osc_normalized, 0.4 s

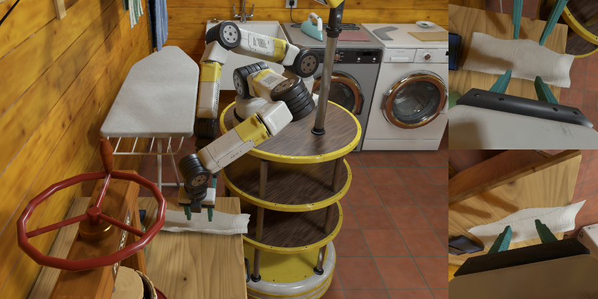R 4 496 52, -32 38 -87, -77 -63 1, 60. L -73 582 79, 21 -26 -94, -77 -63 0, 60. Camera -846 1279 986, 59 -61 -53, -72 -70 1

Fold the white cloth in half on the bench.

[-0.030, 0.041, -0.126, 0.000, 0.000, 0.000, -0.09, 0.095, -0.084, -0.253, 0.000, 0.000, 0.000, -0.08]
